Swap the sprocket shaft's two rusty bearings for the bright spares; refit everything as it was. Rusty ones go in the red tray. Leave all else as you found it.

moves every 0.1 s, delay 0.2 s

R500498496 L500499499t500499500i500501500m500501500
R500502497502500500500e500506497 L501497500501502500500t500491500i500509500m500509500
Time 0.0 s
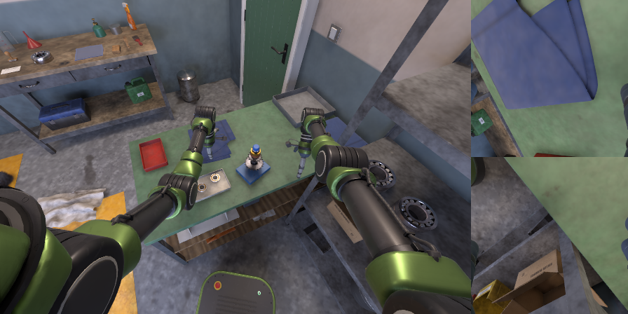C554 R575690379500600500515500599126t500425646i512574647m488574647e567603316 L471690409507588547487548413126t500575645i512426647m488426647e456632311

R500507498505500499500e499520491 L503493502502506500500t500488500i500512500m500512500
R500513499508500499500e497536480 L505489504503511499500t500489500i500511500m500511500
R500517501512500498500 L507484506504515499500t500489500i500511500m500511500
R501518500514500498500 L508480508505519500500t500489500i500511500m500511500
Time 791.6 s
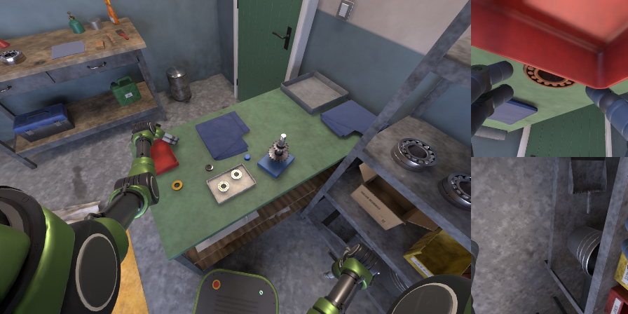C554 R608729278532591528569458558126t500425646i512574647m488574647e538653218 L412698425543582538424511564065t500542645i512460646m488460646e427630312

hold
hold
hold
L501493499
L501487499
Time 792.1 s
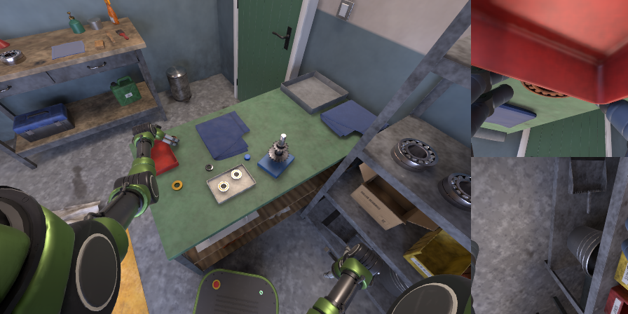C554 R608729278532591528569458558126t500425646i512574647m488574647e538653218 L412699425543582538424511564065t500542645i512460646m488460646e427630312

L501482499
L501482498
L501486498
hold
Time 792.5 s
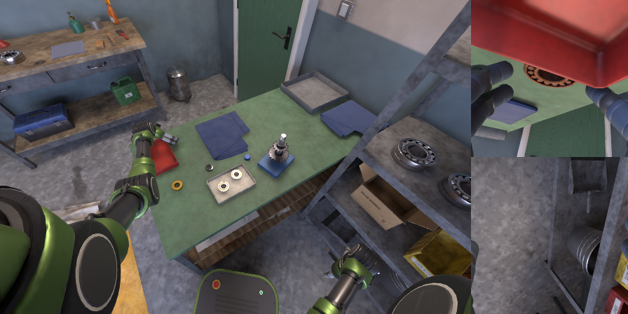C554 R608729278532591528569458558126t500425646i512574647m488574647e538653218 L412695425543582538424510564065t500542645i512460646m488460646e427631311

hold
hold
hold
L500506500
L500513500
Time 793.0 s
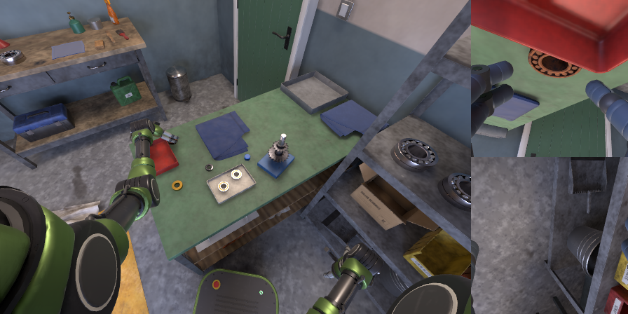C554 R608729278532591528569458558126t500425646i512574647m488574647e538653218 L413693424543582538424511564065t500542645i512460646m488460646e428631310

L500517499
L500515499
L500510499
hold
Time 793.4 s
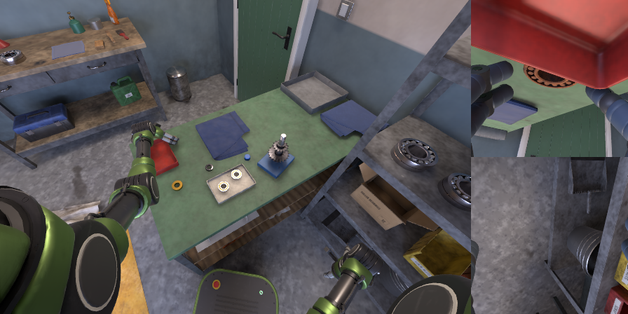C554 R608729278532591528569458558126t500425646i512574647m488574647e538653218 L412698425543582538424511564065t500542645i512460646m488460646e427630312

hold
hold
L500499498499501500500t500500501
hold
hold
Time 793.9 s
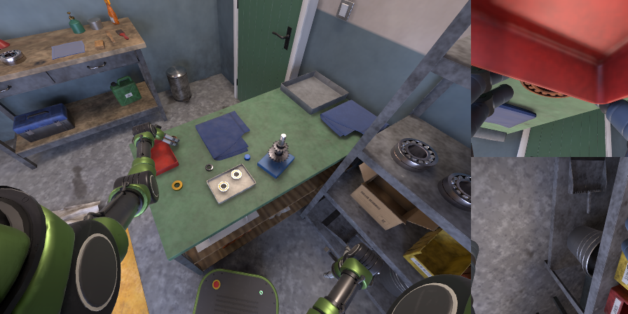C554 R608729278532591528569458558126t500425646i512574647m488574647e538653218 L412699425543582538424511564064t500542645i512460646m488460646e427629312

L501500499500500500500
L501496499
L501490499
L501484499
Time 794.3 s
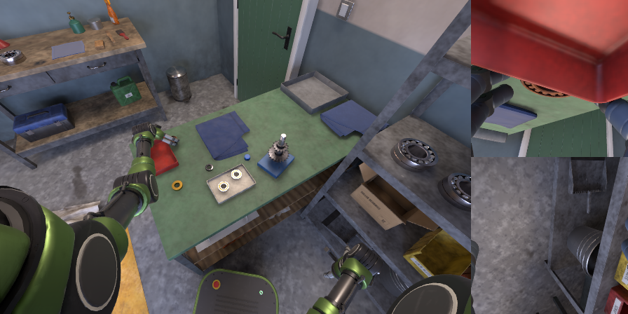C554 R608729278532591528569458558126t500425646i512574647m488574647e538653218 L412699425543582537424511564064t500542646i512460646m488460646e427629312

L500481499
L501484499
hold
L501495499
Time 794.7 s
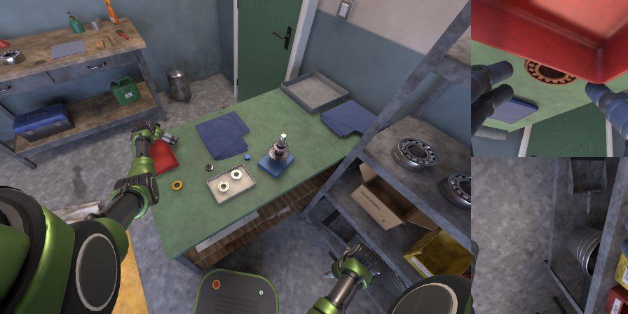C554 R608729278532591528569458558126t500425646i512574647m488574647e538653218 L412694425543582537424511564064t500542646i512460646m488460646e427631311

hold
L500498499
hold
L500500499
L500506499
L500513499
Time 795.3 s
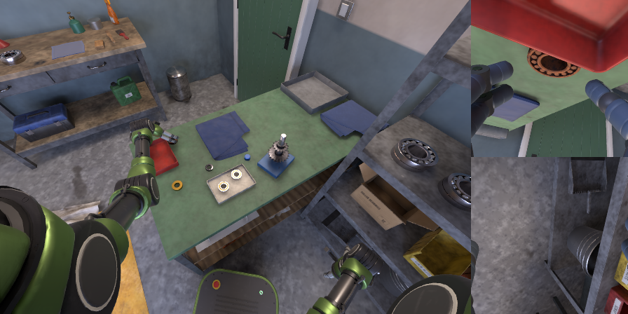C554 R608729278532591528569458558126t500425646i512574647m488574647e538653218 L412693425544582537424511564064t500542646i512460646m488460646e427631311

L500516499
L500515499
L500509499
hold
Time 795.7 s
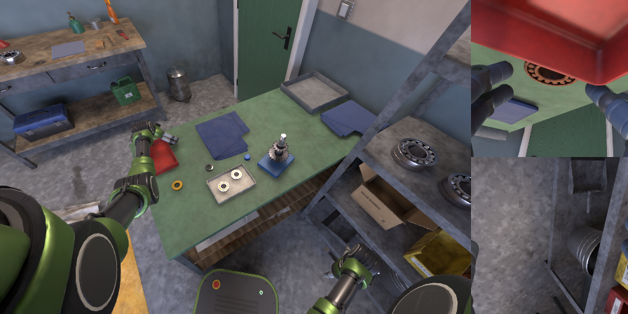C554 R608729278532591528569458558126t500425646i512574647m488574647e538653218 L412698425544582537424511565064t500542646i512460646m488460646e427629312

hold
L501500498t500500499
hold
hold
L501493499
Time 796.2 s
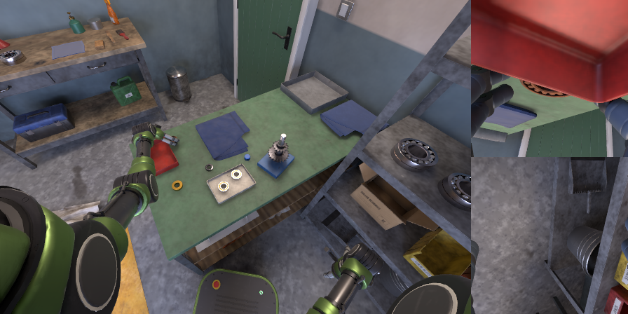C554 R608729278532591528569458558126t500425646i512574647m488574647e538653218 L412699425543582537424511564064t500542645i512460646m488460646e427629313

L500487499
L500481499
L500482499
L501486498
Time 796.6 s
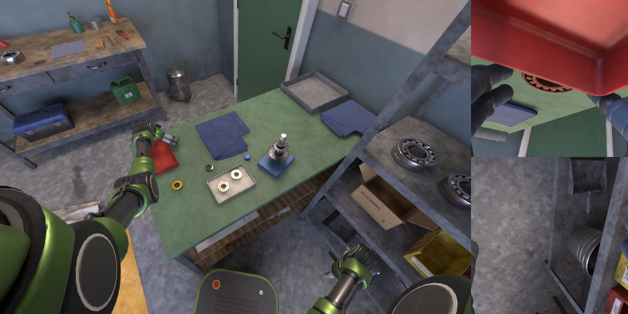C554 R608729278532591528569458558126t500425646i512574647m488574647e538653217 L412696425543582537424511564064t500542645i512460646m488460646e427630312

L501492499
hold
hold
hold
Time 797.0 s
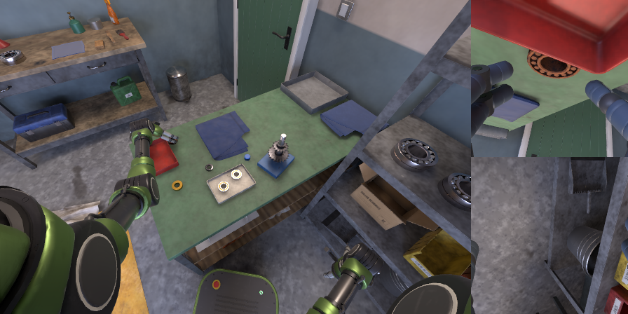C554 R608729278532591528569458558126t500425646i512574647m488574647e538653218 L412693425543582537424511564064t500542645i512460646m488460646e427631311

L500506499
L500513499500499500500
L501517499
L501515499
L501509499
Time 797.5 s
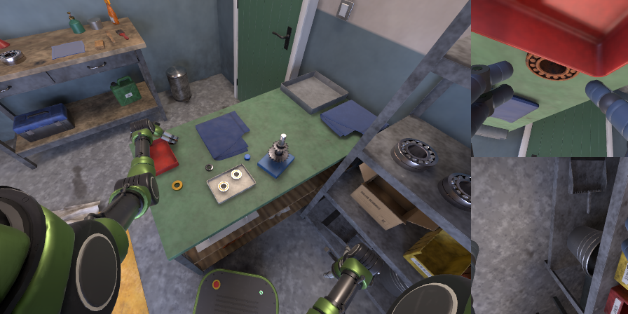C554 R608729278532591528569458558126t500425646i512574647m488574647e538653218 L412695425543582537424511564064t500542645i512460646m488460646e427630312

L500504499
hold
hold
Lt500500501
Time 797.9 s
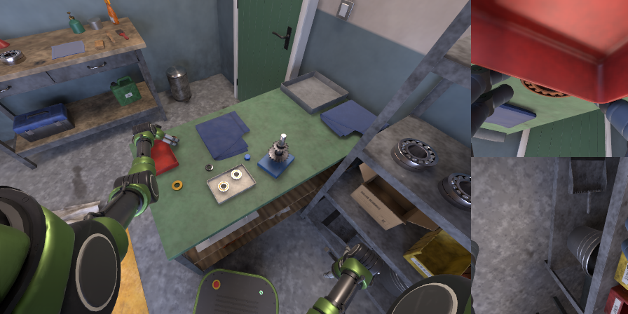C554 R608729278532591528569458558126t500425646i512574647m488574647e538653218 L412699425543582538424511564064t500541645i512460646m488460646e427629313

hold
L501496499
L501490499t500501500
L501484499
L501481499
L501484498
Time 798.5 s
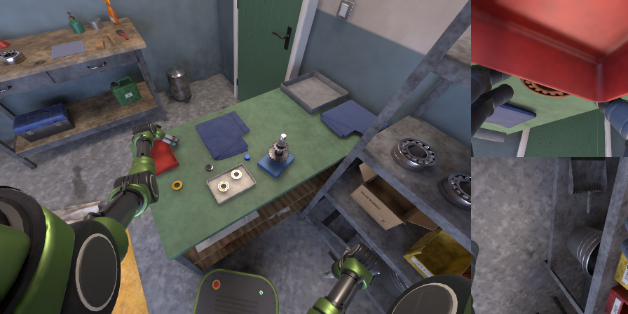C554 R608729278532591528569458558126t500425646i512574647m488574647e538653217 L412697425543582538424511564064t500542646i512460646m488460646e427630312

hold
L500495499
hold
hold
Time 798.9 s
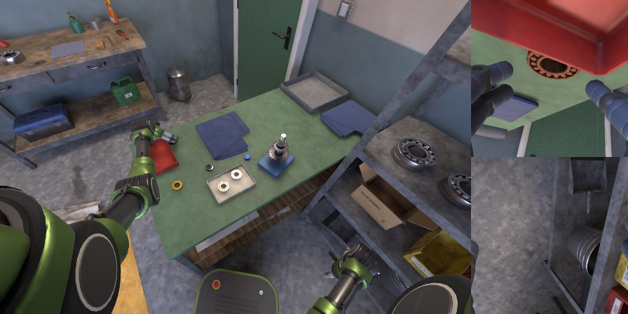C554 R608729278532591528569458558126t500425646i512574647m488574647e538653218 L412693425543582538424511564065t500542646i512460646m488460646e427631311

hold
L500506499
L500513499
L500516499
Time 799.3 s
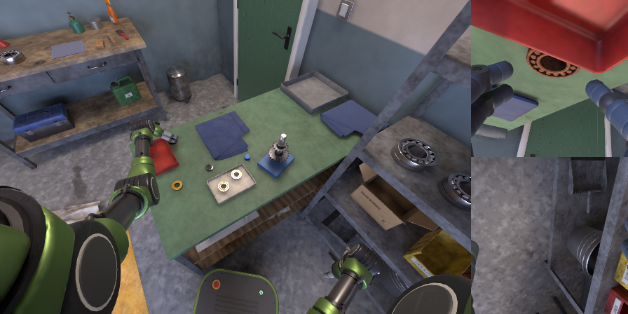C554 R608729278532591528569458558126t500425646i512574647m488574647e538653218 L412693425543582538424511564065t500542646i512460646m488460646e427631311

L501515499
L501509498
hold
hold
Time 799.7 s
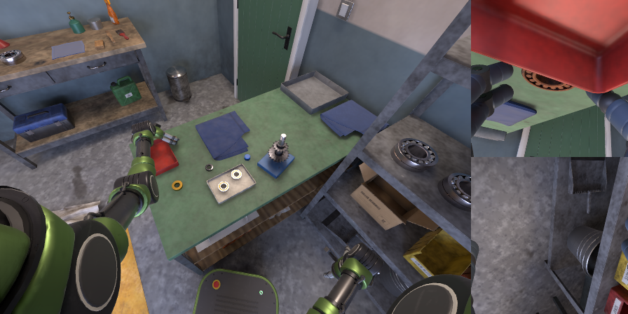C554 R608729278532591528569458558126t500425646i512574647m488574647e538653218 L412698425543582538424511564065t500542646i512460646m488460646e427629312

hold
L500493499
L500487499t500499500
L500482500
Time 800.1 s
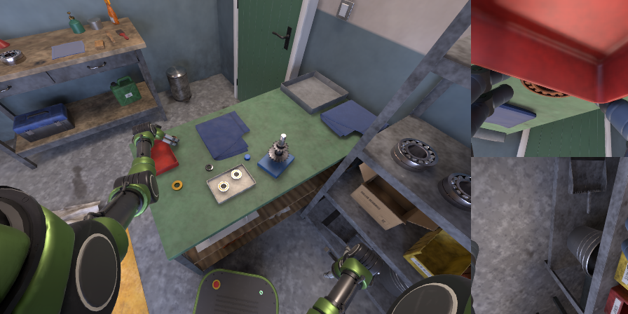C554 R608729278532591528569458558126t500425646i512574647m488574647e538653218 L412699425543582538424511564065t500542646i512460646m488460646e427630312

L501482499
L501487499
hold
hold
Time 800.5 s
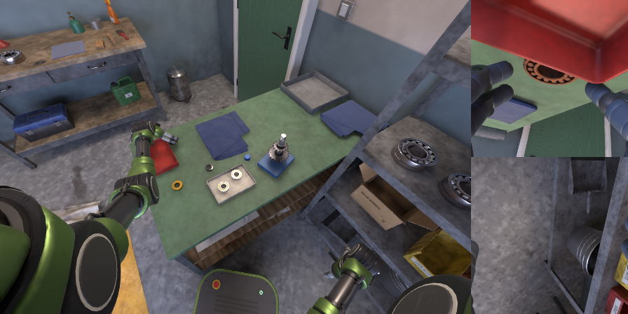C554 R608729278532591528569458558126t500425646i512574647m488574647e538653218 L412693425543582538424511564064t500541646i512460646m488460646e427631311

L500498499
hold
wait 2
L501506499
L501513498501500500500
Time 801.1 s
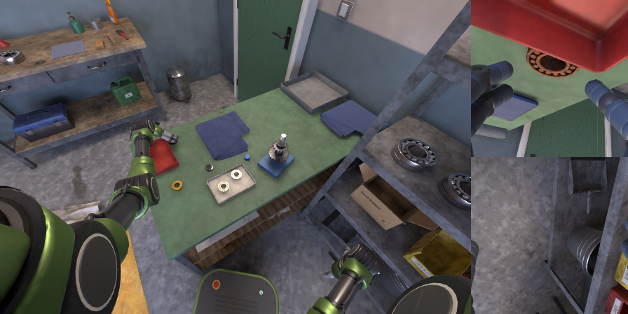C554 R608729278532591528569458558126t500425646i512574647m488574647e538653218 L412693425543582538424511564064t500541646i512460646m488460646e427631311

L501517498
L501515498
L500509499
L500504499
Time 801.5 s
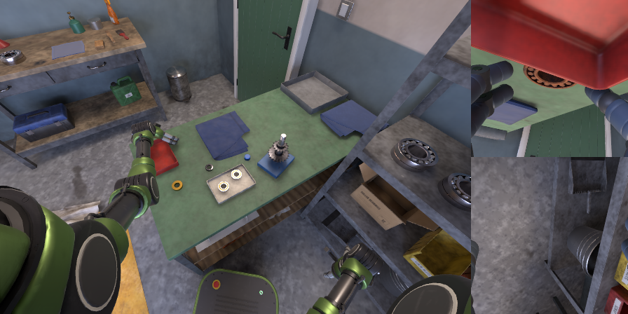C554 R608729278532591528569458558126t500425646i512574647m488574647e538653218 L412698425543582538424511564064t500541646i512460646m488460646e427630312

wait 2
Lt500501500
hold
L501496499
L501490499
L501484499
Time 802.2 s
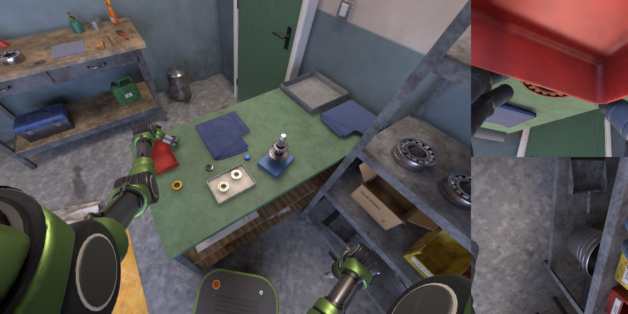C554 R608729278532591528569458558126t500425646i512574647m488574647e538653218 L412699425543582538424510564064t500541646i512460646m488460646e427630312

L500481499
L500484499
L500489499
hold
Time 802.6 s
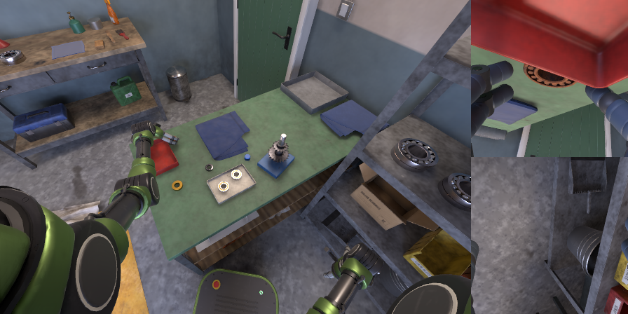C554 R608729278532591528569458558126t500425646i512574647m488574647e538653218 L412695425543582538424510564065t500542646i512460646m488460646e427631311

hold
hold
L501506499
L501513499
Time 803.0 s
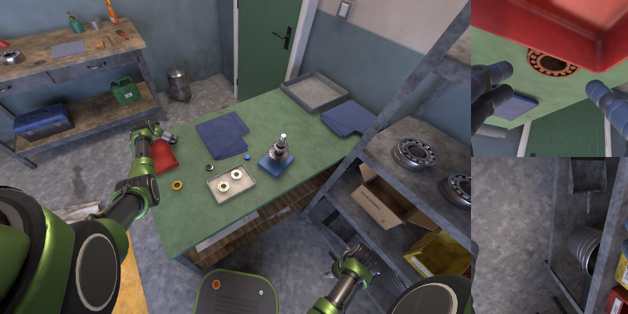C554 R608729278532591528569458558126t500425646i512574647m488574647e538653218 L412693425543582538424511564065t500542646i512460646m488460646e427631311

L501517499
L501515499
hold
hold
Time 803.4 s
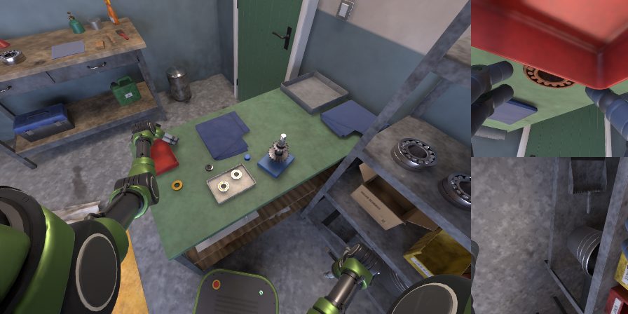C554 R608729278532591528569458558126t500425646i512574647m488574647e538653218 L412698425543582538424511564065t500542646i512460646m488460646e427630312

hold
hold
L500493499
L500487499
L500482499
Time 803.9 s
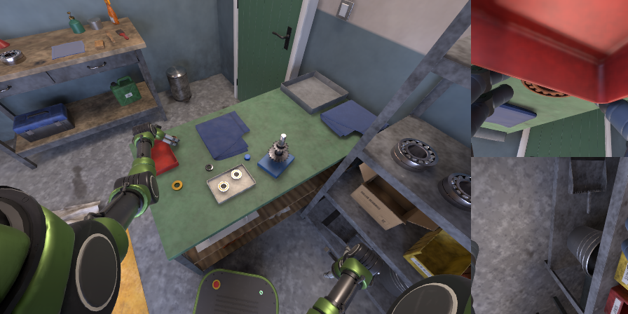C554 R608729278532591528569458558126t500425646i512574647m488574647e538653218 L412699425543582538424511564065t500542646i512460646m488460646e427630312

L501483498
L501487498
hold
hold
